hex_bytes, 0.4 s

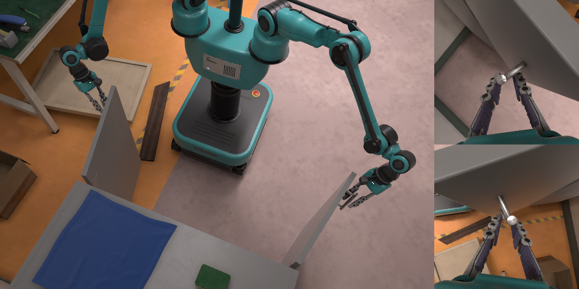R -431 1298 872, 33 90 -28, -67 2 -74, 22. L 550 1301 475, -40 90 -20, -48 -1 88, 25. Camera 1988, 3 88 48, 100 -3 0

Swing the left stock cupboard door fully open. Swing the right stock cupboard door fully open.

7D68277D17DE80E814C9F7D37EE7DD800800800C9E
